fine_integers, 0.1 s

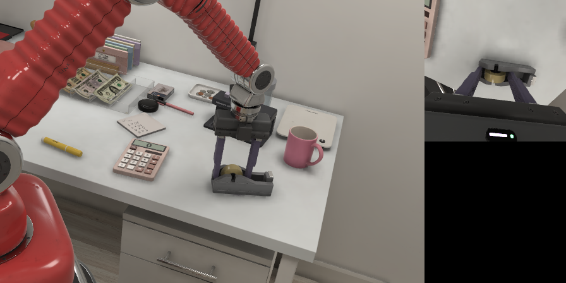R 608 91 45, -1 -1 -100, 93 -37 0, 70. Camera -38 -799 784, 46 72 -51, 88 -46 14
60834,9108,4460,25986,17557,-159,6959

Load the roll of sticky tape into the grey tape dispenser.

60774,9082,4781,25983,17558,-162,6959
